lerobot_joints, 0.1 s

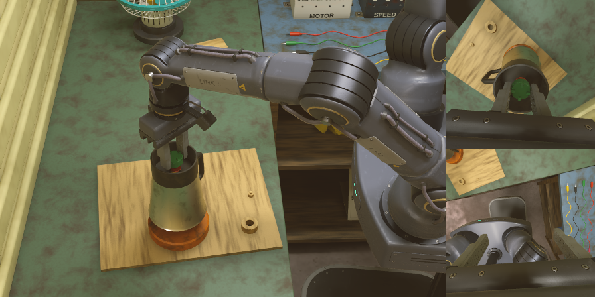R joints -44 -10 -4 94 -17 109 36, 255 -181 455, 0 0 -100, 0 -100 0, 110. L joints -1 39 18 76 -31 75 167, 544 149 222, -1 -1 -100, 63 77 -1, 31. Torso joints 578. Base. Camera 365 1012 1108, 7 -71 -70, -99 -10 0
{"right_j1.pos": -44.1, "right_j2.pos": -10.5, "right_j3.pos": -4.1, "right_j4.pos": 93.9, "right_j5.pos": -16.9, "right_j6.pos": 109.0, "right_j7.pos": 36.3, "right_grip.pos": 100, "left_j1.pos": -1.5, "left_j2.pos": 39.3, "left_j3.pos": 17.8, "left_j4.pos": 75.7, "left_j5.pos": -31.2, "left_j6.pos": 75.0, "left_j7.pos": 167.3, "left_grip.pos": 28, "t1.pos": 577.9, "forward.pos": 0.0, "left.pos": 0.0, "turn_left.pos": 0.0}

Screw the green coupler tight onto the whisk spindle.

{"right_j1.pos": -44.1, "right_j2.pos": -10.4, "right_j3.pos": -4.2, "right_j4.pos": 93.8, "right_j5.pos": -16.9, "right_j6.pos": 109.0, "right_j7.pos": 36.3, "right_grip.pos": 100, "left_j1.pos": -1.3, "left_j2.pos": 39.6, "left_j3.pos": 17.6, "left_j4.pos": 76.0, "left_j5.pos": -31.3, "left_j6.pos": 74.3, "left_j7.pos": 167.3, "left_grip.pos": 23, "t1.pos": 577.9, "forward.pos": -0.2, "left.pos": -0.1, "turn_left.pos": 0.0}
